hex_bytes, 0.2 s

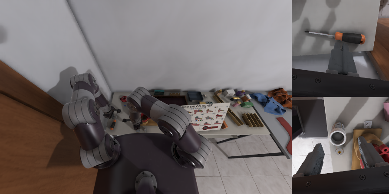R -72 848 267, 0 100 1, -15 -1 99, 70. L -296 835 347, 0 100 0, -26 0 -97, 4. Base. Head 0 56. Camera 1732, 0 83 56, 100 0 0

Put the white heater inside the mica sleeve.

81A7DC83D8008008007ED800800800800800800ED3800800800800800
